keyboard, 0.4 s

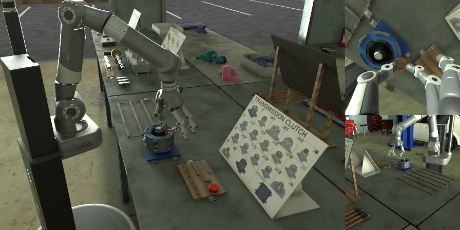R -11 606 1086, 2 100 -2, 83 -3 -55, 20, tips 0 -23 175, 30 95 176, 0 20 177, -30 95 176. Base. Camera 1601, 0 45 89, 100 0 0

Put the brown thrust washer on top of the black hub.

> a41 f4 w49 x15
